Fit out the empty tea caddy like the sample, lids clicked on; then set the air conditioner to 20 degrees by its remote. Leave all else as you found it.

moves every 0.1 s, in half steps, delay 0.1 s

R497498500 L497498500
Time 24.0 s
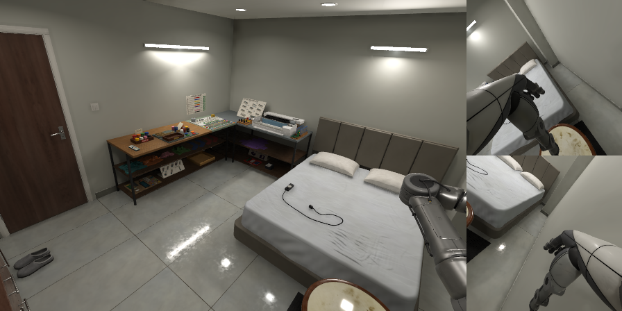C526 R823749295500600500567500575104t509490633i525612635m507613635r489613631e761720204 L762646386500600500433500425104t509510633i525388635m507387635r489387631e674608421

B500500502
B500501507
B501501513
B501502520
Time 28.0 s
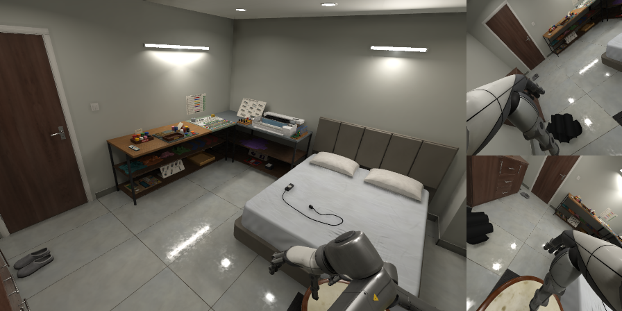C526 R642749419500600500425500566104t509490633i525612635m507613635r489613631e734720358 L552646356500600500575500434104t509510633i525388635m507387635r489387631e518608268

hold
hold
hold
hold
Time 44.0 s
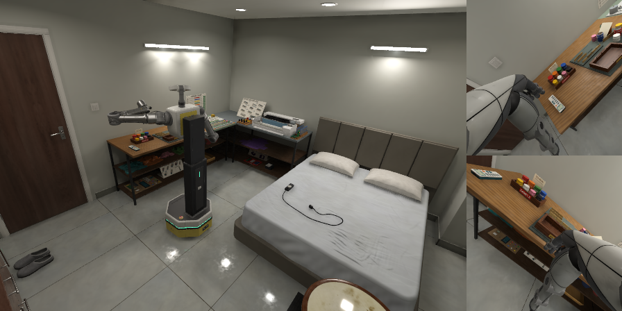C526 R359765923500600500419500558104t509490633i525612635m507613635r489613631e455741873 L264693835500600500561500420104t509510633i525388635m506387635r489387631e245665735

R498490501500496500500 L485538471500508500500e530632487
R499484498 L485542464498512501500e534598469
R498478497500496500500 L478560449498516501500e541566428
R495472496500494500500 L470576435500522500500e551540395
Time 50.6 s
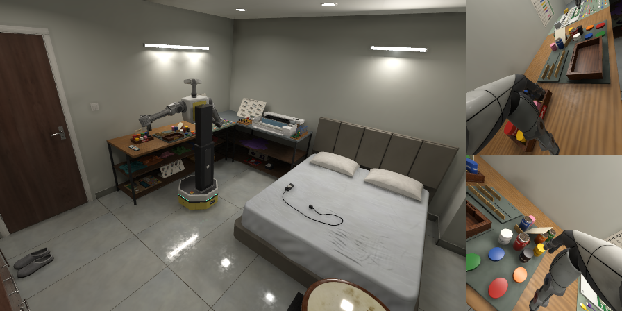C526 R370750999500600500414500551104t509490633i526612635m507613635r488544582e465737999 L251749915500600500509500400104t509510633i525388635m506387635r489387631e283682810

Rr501499493
R496500498t501504501i500498501m500498500r500501495
R475506487500502500500t501507501i500494501m500494500
R449514473t502510500i500491500m500491500
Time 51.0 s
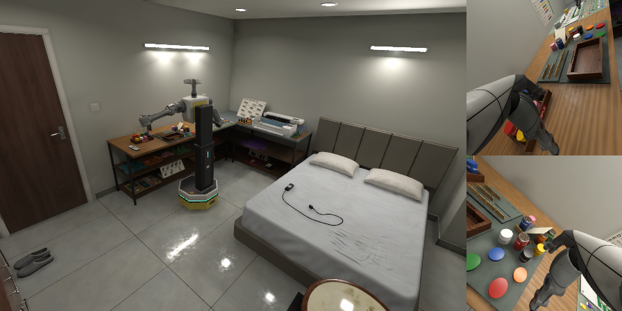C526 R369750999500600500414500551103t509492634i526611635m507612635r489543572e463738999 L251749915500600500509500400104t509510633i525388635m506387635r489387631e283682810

R424520460500504500500t502510500i500492499m500490500
R409524454500504500500t502510500m500490500
R402524452500504500500t502510500i500495499m500489500
R402524452500504500500t502510500i500493500m500489500
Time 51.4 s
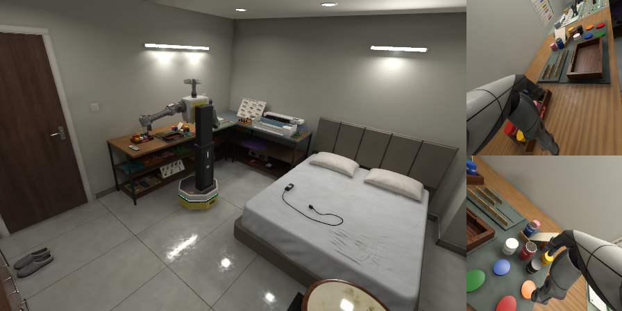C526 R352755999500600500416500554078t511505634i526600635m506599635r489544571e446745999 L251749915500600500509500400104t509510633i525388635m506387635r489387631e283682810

R402524452501506502500t502511500i500490500m500489500
R404524450t502510500i500489500m500489500
R405524452500504503500t502510500i500489500m500489500
R405524452498506501500t501509500i500489500m500489500
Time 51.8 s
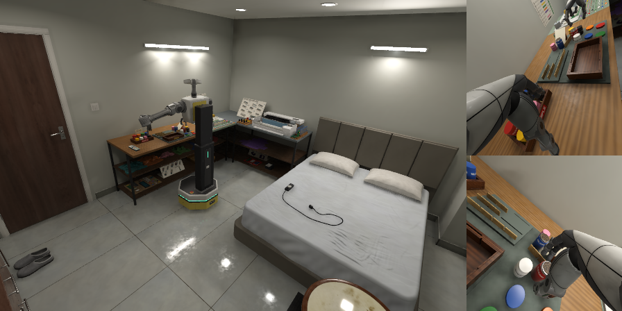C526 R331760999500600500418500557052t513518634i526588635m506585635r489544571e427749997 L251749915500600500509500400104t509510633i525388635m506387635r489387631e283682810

R403526453t501508500i500489500m500489500e414502480
R403524453501504502500t501508500i500489500m500489500e422490504
R403524453501504502500t501509500i500489500m500495500e427480526
R405524452500506503500t501507500i500495500m500495500e426472542
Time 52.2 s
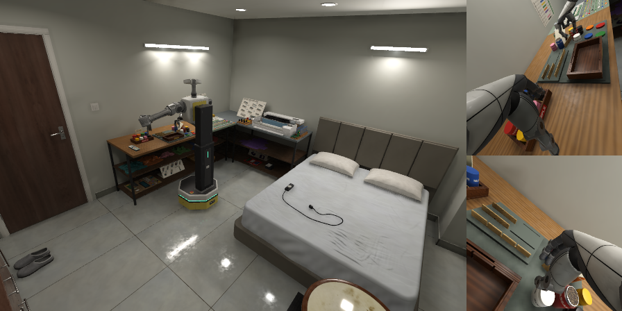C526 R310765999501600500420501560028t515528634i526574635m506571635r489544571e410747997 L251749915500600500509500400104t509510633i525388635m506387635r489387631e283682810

R405526452500506503500t500503500i500495500e422462550
R409524457i500499500m500499500e418456548
R421520463498504501500t500506498i499495499m500496498r500500499e423456541
R441514472t500501500i500499500m500499500r500499500e439462532
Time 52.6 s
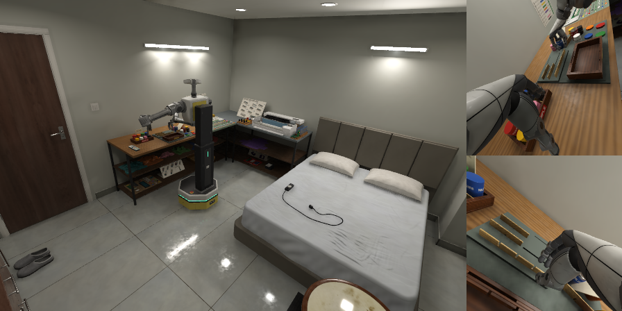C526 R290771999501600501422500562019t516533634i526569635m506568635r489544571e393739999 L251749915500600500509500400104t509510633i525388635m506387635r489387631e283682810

R471506485t500503500i500498500m500498500e466476518
Rt500508498i500496499m500496499r500500498
Rt500499500i500500501m500501500r500501500
R504498502t499497501i500501501r500500501
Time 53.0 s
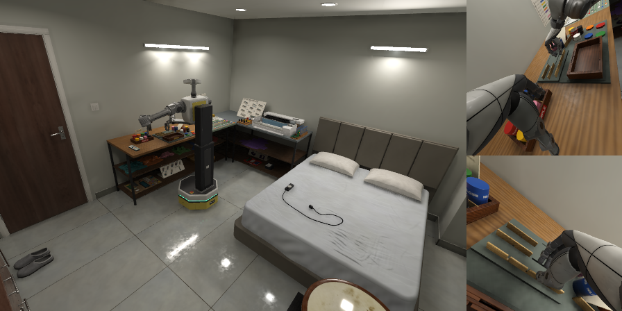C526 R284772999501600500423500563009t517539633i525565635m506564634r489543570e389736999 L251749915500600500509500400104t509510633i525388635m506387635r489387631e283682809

R501504502
R502524503
R504542505500502503500
R505552504
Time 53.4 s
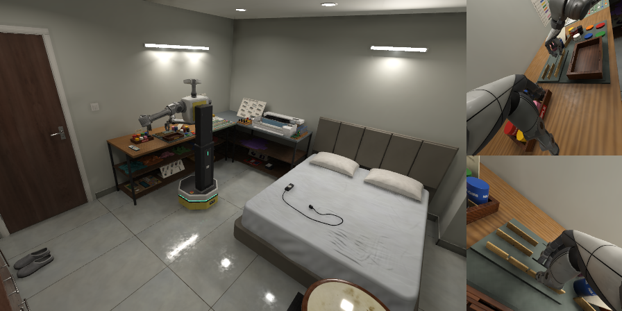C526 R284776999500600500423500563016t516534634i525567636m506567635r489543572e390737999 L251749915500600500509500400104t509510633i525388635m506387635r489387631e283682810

R504548502
R503528500
R503508500
hold
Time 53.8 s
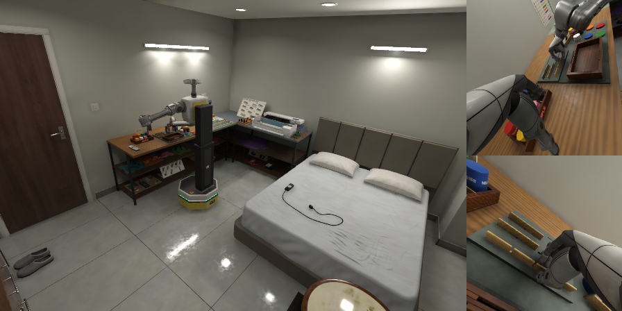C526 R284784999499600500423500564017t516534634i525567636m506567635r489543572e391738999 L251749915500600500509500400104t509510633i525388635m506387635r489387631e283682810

hold
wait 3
R504498502
hold
hold
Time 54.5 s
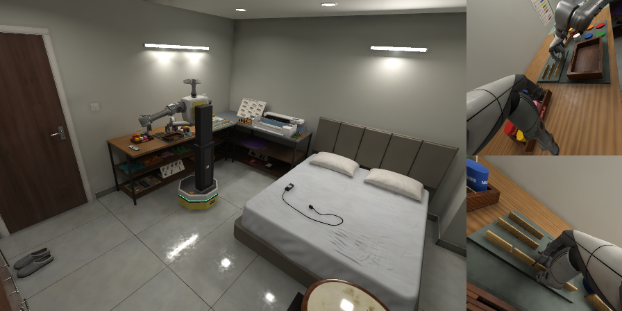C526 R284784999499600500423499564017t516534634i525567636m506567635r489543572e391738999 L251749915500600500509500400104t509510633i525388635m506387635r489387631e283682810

Rt500502500m500498500
Rt502512498i499490497m500492497
Rm500492497
Rt502511498i499491497m500492497
Rt502509498i499492497m500493497
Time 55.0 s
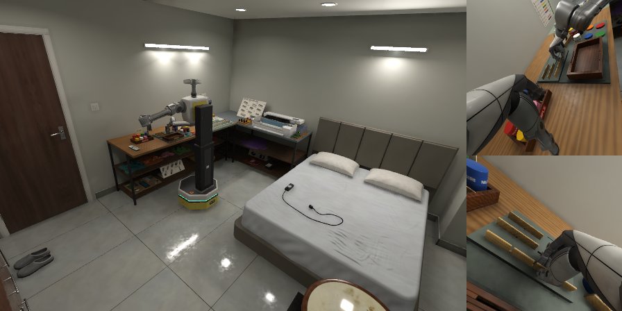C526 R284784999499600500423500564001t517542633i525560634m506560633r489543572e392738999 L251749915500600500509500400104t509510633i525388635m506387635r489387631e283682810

Rt502512497i498491496m499493497
Rt502513497i498491496m499492496
Rt503515496i498491496m499492496
Rt504518494m499492495
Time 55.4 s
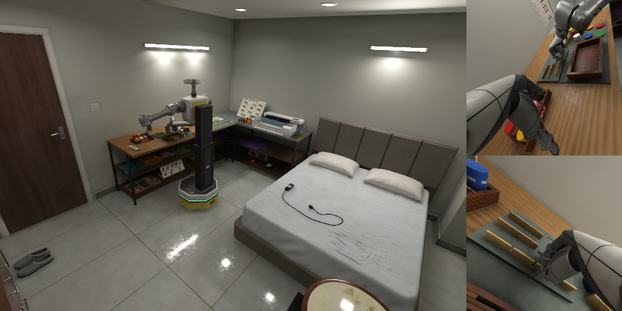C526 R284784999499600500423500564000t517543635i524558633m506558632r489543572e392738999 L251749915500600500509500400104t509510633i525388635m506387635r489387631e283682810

Rt504521491m500491495
hold
hold
R500482500502500499500
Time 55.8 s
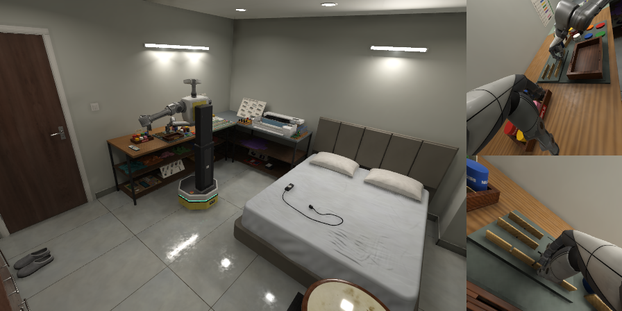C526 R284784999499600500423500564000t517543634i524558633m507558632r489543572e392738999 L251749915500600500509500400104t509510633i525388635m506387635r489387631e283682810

R502464499502498499500e487490513
R504450495e488488514
R511448491
R530456477499500498500
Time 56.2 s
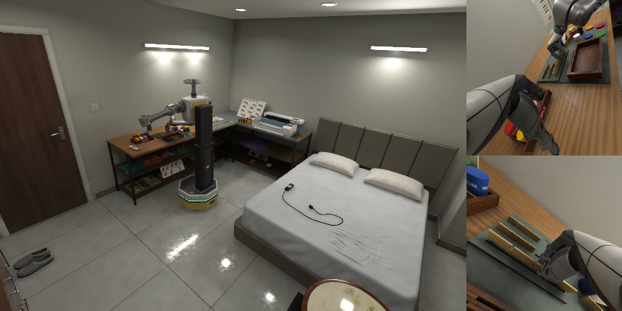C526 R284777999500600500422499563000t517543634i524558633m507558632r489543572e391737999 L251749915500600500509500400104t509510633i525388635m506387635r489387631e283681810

R552466463498500497500
R568470448496498495500
R578468437e536520488
R584468435498498494500e535518486
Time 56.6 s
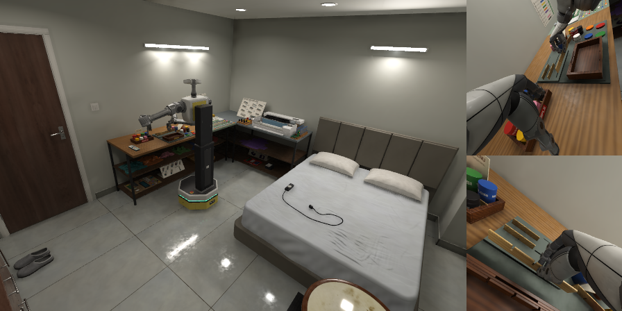C526 R295769994501600499422502562000t517544634i524558633m507558632r489543572e398741999 L251749915500600500509500400104t509510633i525388635m506387635r489387631e283682809

R582470437498496494500e534518482
R570478446498496494500e527516479
R554490459498498494500e519512483
R532514476e516508488
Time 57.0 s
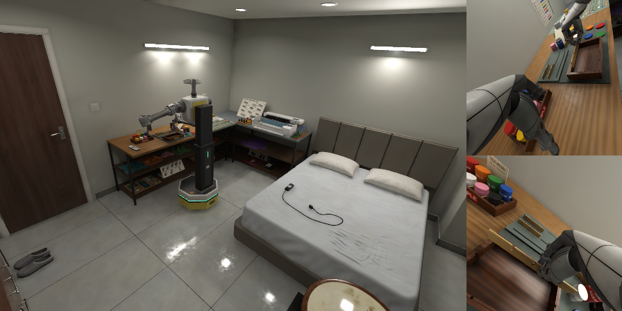C526 R309764983503600498421504561000t517544634i524558633m507558632r489543572e404744999 L251749915500600500509500400104t509510633i525388635m506387635r489387631e283682810

R514532489e515506493
R506526498
hold
hold
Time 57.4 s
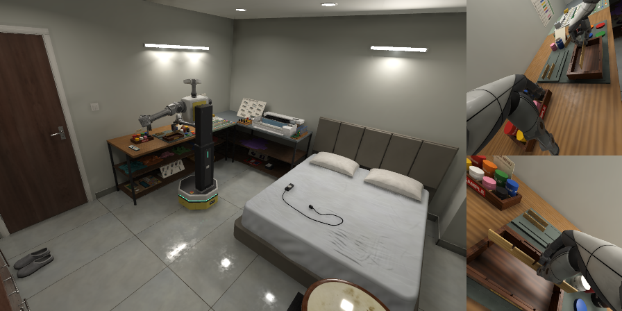C526 R313769980505600498421506561000t517544634i524558633m507558632r489543572e407745999 L251749915500600500509500400104t509510633i525388635m506387635r489387631e283682810

hold
R503506498499500498500
R503514498
R502516499
R503512500
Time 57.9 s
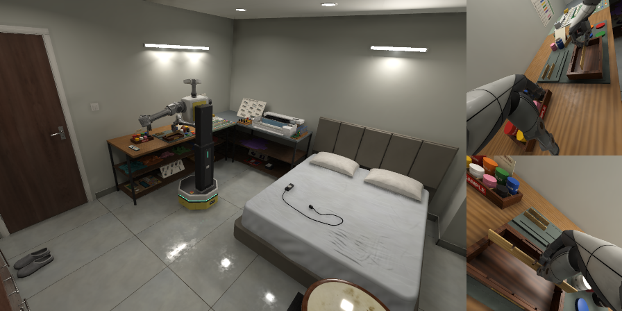C526 R313770980506600497421507561000t517544634i524558633m507558632r489543572e407745999 L251749915500600500509500400104t509510633i525388635m506387635r489387631e283682810

R503506500500498500500
R504502499
R503502500
R501502502500502500500
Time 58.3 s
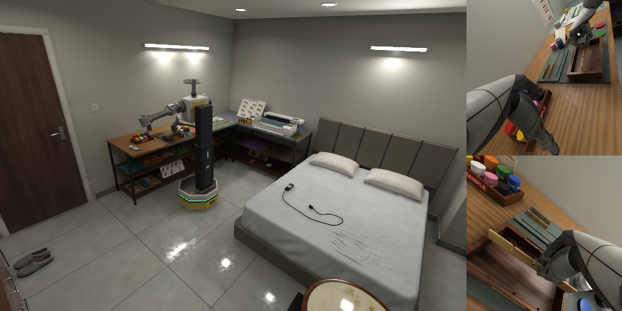C526 R313772980506600497420507560000t517544634i524559633m507558632r489543572e408745999 L251749915500600500509500400104t509510633i525388635m506387635r489387631e283682810

R501504502
R502504499
R500504497500498503500
R502502499
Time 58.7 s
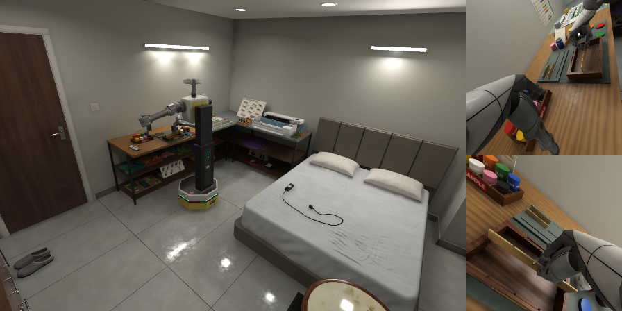C526 R313773980507600497421507561000t517544634i524559633m507558632r489543572e408746999 L251749915500600500509500400104t509510633i525388635m506387635r489387631e283682810

R503502500497500502500
R503502500
R504502499497502502500
hold
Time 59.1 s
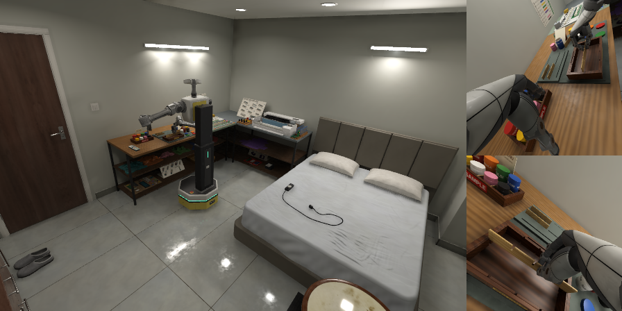C526 R313774980505600496421507560000t517543634i524559633m507558632r489543572e410746999 L251749915500600500509500400104t509510633i525388635m506387635r489387631e283682810

hold
R500500500498498501500
hold
R500500503500498500500
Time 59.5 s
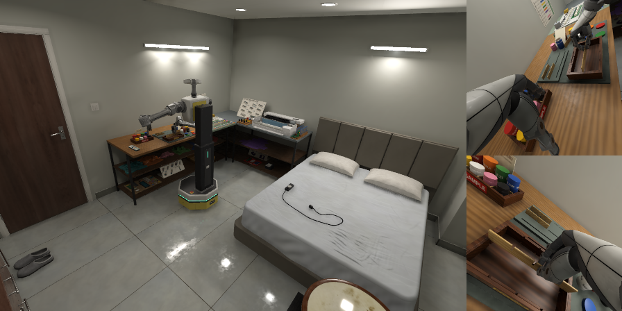C526 R313774980504600494420507560000t517543634i524558633m507558632r489543572e410746999 L251749915500600500509500400104t509510633i525388635m506387635r489387631e283682810

R501502502
R506504501
R506506501503502500500
R503506500
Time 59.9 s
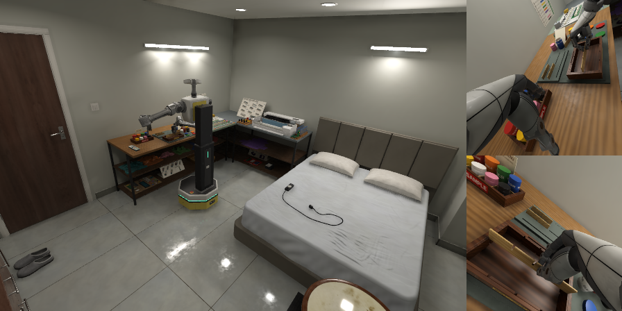C526 R313775980505600495420507560000t517543634i524559633m507558632r489543572e410746999 L251749915500600500509500400104t509510633i525388635m506387635r489387631e283682810

R502504499
hold
hold
hold
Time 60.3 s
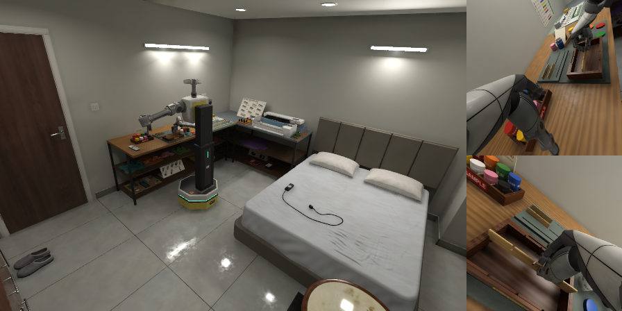C526 R313776980505600496420506560000t517543634i524559633m507558632r489543572e410746999 L251749915500600500509500400104t509510633i525388635m506387635r489387631e283682810

R503500500
R504502502
R504504502
R503508500
R503510500
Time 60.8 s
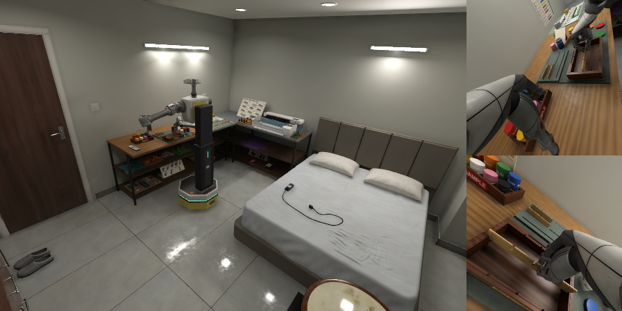C526 R313777980505600496420506560000t517544634i524559633m507558632r489543572e411746999 L251749915500600500509500400104t509510633i525388635m506387635r489387631e283682810

R503510500
R503510500
R503512500
R503510500
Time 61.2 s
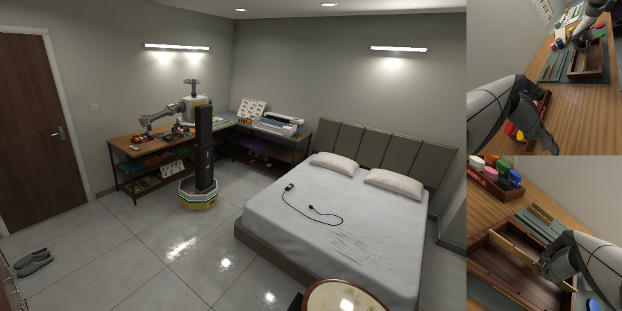C526 R313779980505600496420506560000t517544634i524559633m507558632r489543572e412746999 L251749915500600500509500400104t509510633i525388635m506387635r489387631e283682810

R503510500
R504510502498500501500
R504510502497500502500
R504510502497500502500e505498509
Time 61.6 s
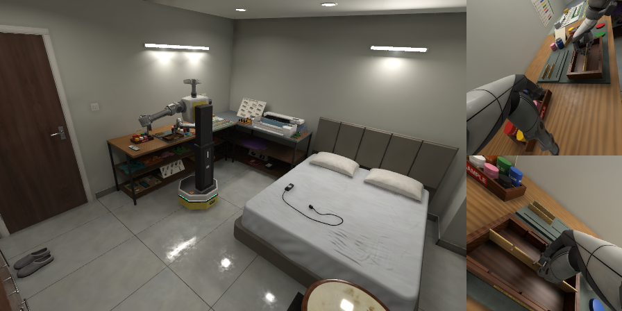C526 R313782980504600495420506560000t517544634i524558633m507558632r489543572e413747999 L251749915500600500509500400104t509510633i525388635m506387635r489387631e283682810

R503508500e502498509
Rt501506498i499493498m499493498
R503498500
R503498500t501507498
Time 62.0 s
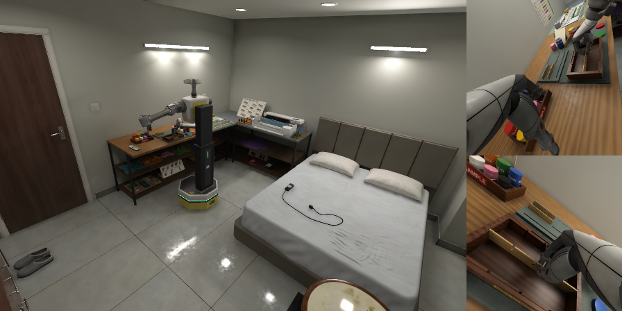C526 R313782980503600494420506560000t517542634i524558633m506557632r489543572e413746999 L251749915500600500509500400104t509510633i525388635m506387635r489387631e283682810

Rt502509497
R504500499
Rt502509497
hold
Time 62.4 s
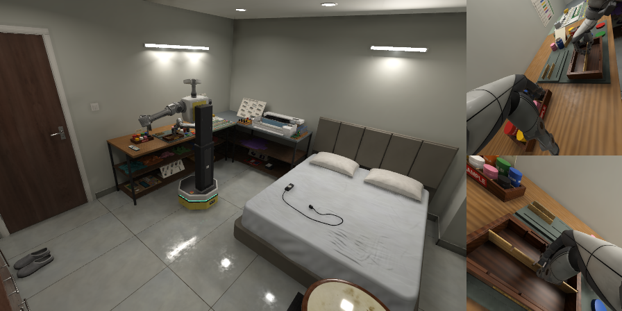C526 R313782980503600494420506560000t517541634i524557634m506556632r489543572e413746999 L251749915500600500509500400104t509510633i525388635m506387635r489387631e283682810

R504500499502500499500t501505499i499497499m500497499
Rt500501500i500499500m500499500
R504498499t500499500i500501500m500501500
hold
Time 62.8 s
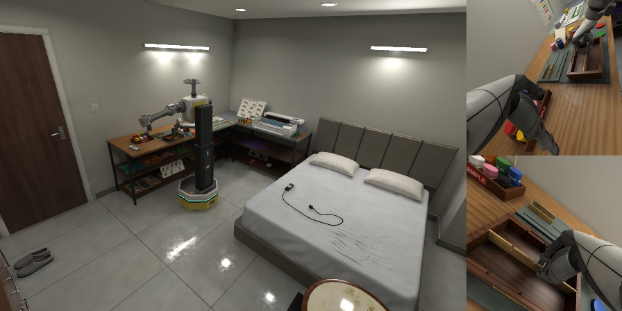C526 R313782980504600495420506560001t517540635i524558634m506557633r489543572e412746999 L251749915500600500509500400104t509510633i525388635m506387635r489387631e283682810

Rt500499500i500501500m500501500
Rt500499500i500501500
Rt499496500i500504500m500504500
Rt499494500i500509501m500509501
Ri501508501m500510502
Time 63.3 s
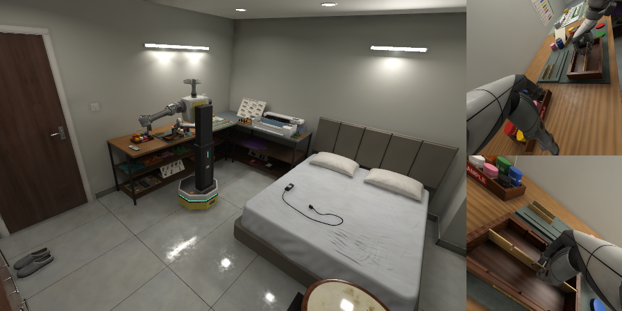C526 R313782980504600495420506560010t516536635i524563634m506562633r489543572e412746999 L251749915500600500509500400104t509510633i525388635m506387635r489387631e283682810

R502498499i501504501m501505502
hold
hold
hold
R502476499
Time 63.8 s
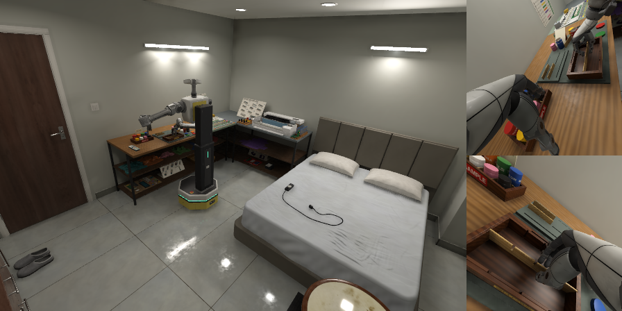C526 R313782980504600495420506560017t516534635i525567635m507568635r489543572e412746999 L251749915500600500509500400104t509510633i525388635m506387635r489387631e283682810

R498454501
R485452507
R467464513
R441478522501500502500
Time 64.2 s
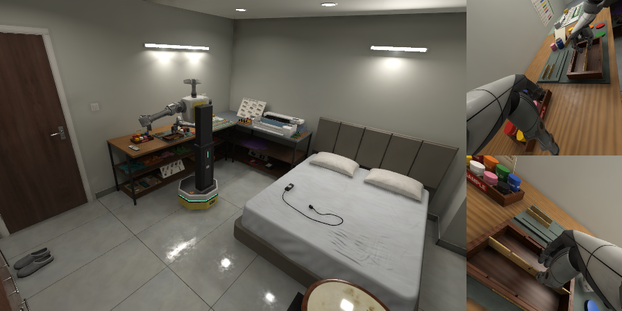C526 R311774981504600495420506560017t516534635i525567635m507567635r489543572e407745999 L251749915500600500509500400104t509510633i525388635m506387635r489387631e283682810

R419488529502502503500
R408494535504502502500e422472510
R404494536505502504500e419466509
R404494536504502505500e422464507
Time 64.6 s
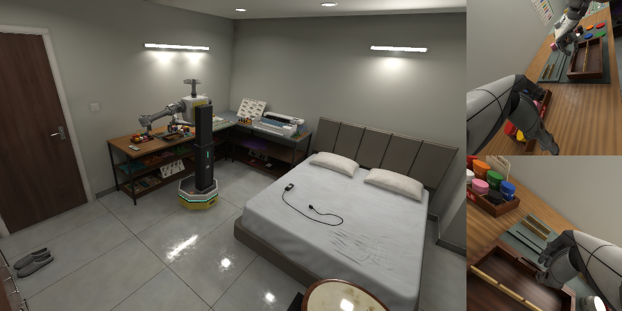C526 R293772987504600497421505561017t516534635i525567635m507567635r489543572e392740999 L251749915500600500509500400104t509510633i525388635m506387635r489387631e283682810

R404494536504502505500e423462501
R407494536504502505500e423460499
R413494534504504505500e428460495
R431498525
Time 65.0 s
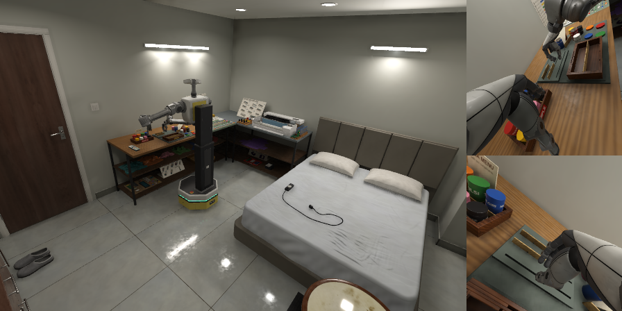C526 R273772994502600499422502562017t516534635i525567635m507567635r489543572e376732999 L251749915500600500509500400104t509510633i525388635m506387635r489387631e283682810

R455502517
R480502510501500504500
R496500505
hold
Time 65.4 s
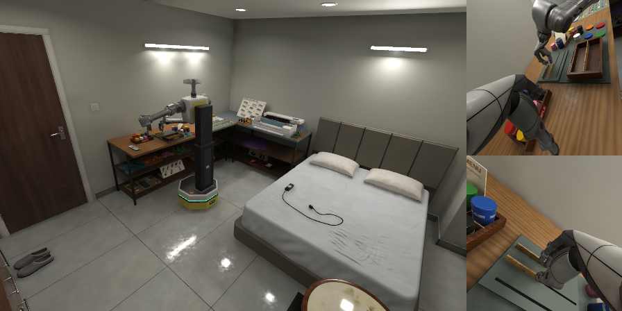C526 R264772997501600500422501563017t516534635i525567635m507567635r489543572e371729999 L251749915500600500509500400104t509510633i525388635m506387635r489387631e283682809

hold
R504522499
R506544501
R506554501
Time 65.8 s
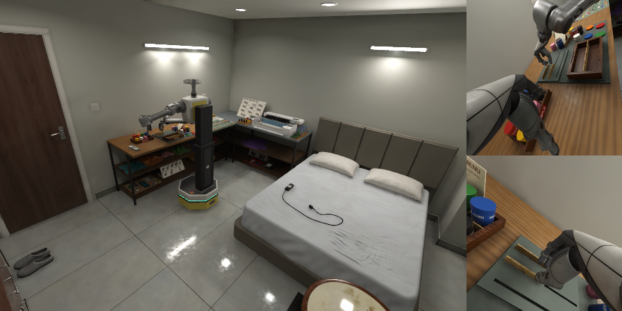C526 R264775998500600500422500563017t516534635i525567635m507567635r489543572e372730999 L251749915500600500509500400104t509510633i525388635m506387635r489387631e283682809

R503548500501500502500
R503530500
hold
hold
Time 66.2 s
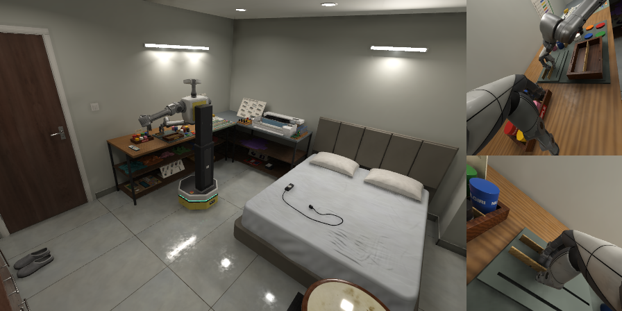C526 R265784998500600500422500563017t516534635i525567635m507567635r489543572e372731998 L251749915500600500509500400104t509510633i525388635m506387635r489387631e283682809

hold
hold
Rt502511499i500496500m500495500
Rt502513498i500493498m499492497
Rt502513498i499492498m499492497
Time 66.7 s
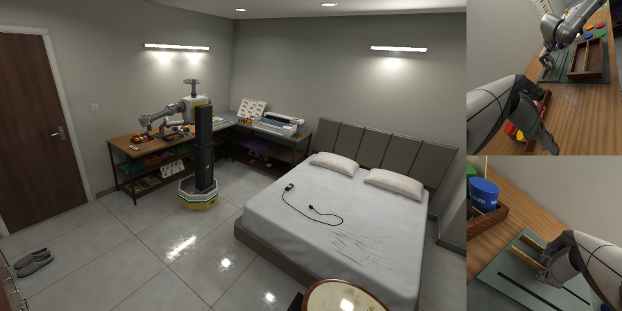C526 R265784998500600500422500563006t517542634i525564635m507563634r489543572e373731998 L251749915500600500509500400104t509510633i525388635m506387635r489387631e283682810

Ri499492497m499492496
Rt502509497i499493498m500492496
Rt503513495i499493498m500492496
Rt503517493i499493498m500492495
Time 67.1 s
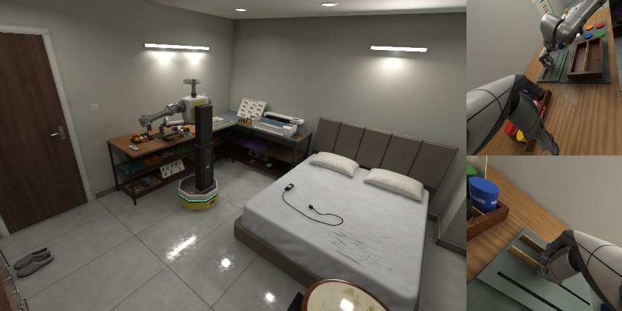C526 R265784998500600500422500563000t517544634i525559634m507559632r489543572e373731998 L251749915500600500509500400104t509510633i525388635m506387635r489387631e283682810

Rt504520492i498492497m499491495
Rt504521491i498491496
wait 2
R503482500500502500500
R503464500
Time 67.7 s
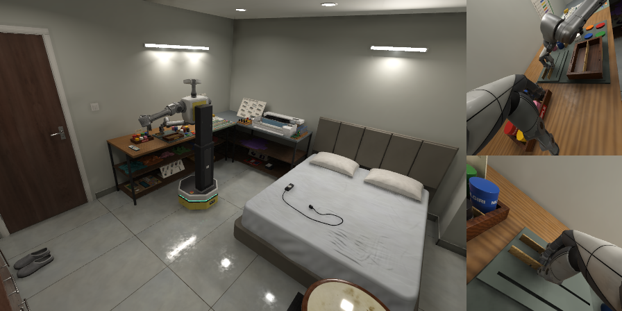C526 R265784998500600500422500563000t518544634i525559634m506559632r489543572e373731998 L251749915500600500509500400104t509510633i525388635m506387635r489387631e283682810

R503450498500500500500e491486515
R506446495502494499500
R516454485500480497500
R527468476500464497500
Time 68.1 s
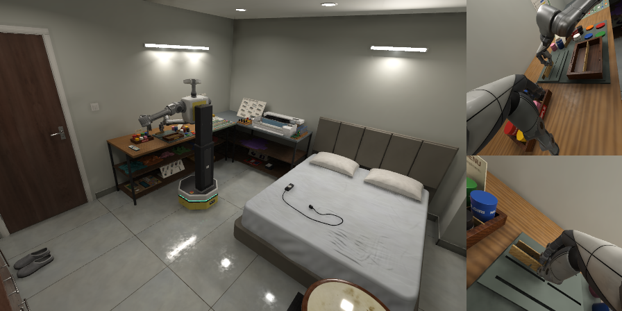C526 R265774997500600501421499561000t518545633i525560634m506559632r489543572e373730999 L251749915500600500509500400104t509510633i525388635m506387635r489387631e283681810

R537480469502452499500
R540484464502444499500
R544486461500440497500
R544488461502440496500e527484555
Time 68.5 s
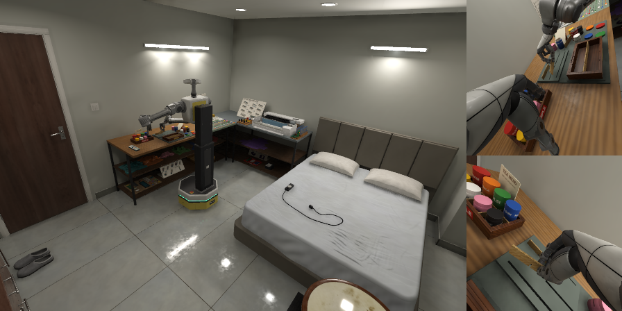C526 R272770990500600503405500530000t518545633i525560634m506559632r489543572e381730999 L251749915500600500509500400104t509510633i525388635m506387635r489387631e283681810

R544490461502440496500e520476555
R542488460500440497500
R542488460500440497500
R544488461500440497500
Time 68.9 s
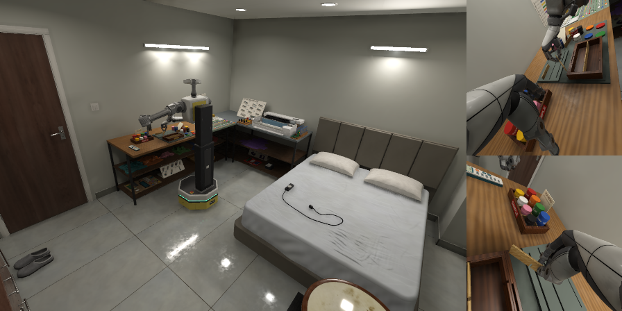C526 R280767982501600505401501488000t518545633i525560634m506559632r489543572e385725999 L251749915500600500509500400104t509510633i525388635m506387635r489387631e283681809

R544488461499440496500
R544488461499440496500
R544486461500440497500
R542488463500442497500
